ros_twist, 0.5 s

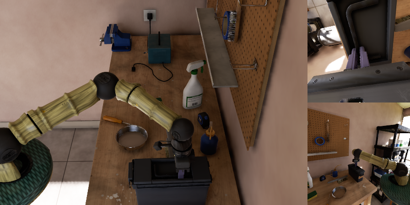R 505 -379 175, 0 0 -100, 68 73 0, 9. Camera -158 -929 1199, 54 56 -62, 71 -71 -2

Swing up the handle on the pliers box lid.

twist: {linear: {x: 0.009, y: 0.008, z: 0.054}, angular: {x: 0.08, y: -0.06, z: 0.00}}
gripper: {position: 0.008}
